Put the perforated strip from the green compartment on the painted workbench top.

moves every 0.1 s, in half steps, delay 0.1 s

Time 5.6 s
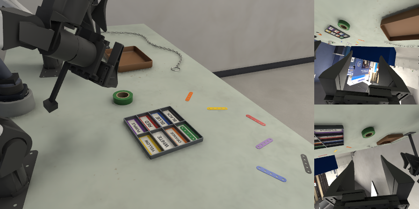C532 R469566399541546579414490551075 L456564469570564470532510594075

hold
R511500497493494499500
R527502493480484497500
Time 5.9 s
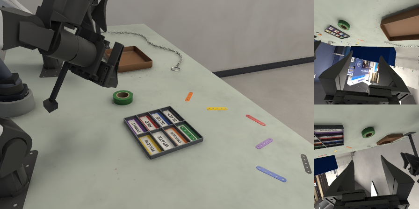C532 R470567399540547579414491550075 L456564469570565469532510594075

R545504492472476497500
R558504487467472496500
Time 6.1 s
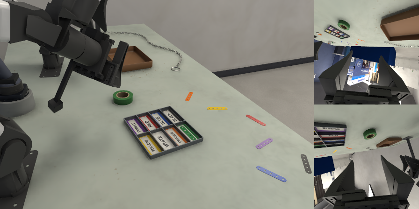C532 R474567398534554577410496543075 L456564469570564469532510594075

R564506485467472496500
R565510483466474497500
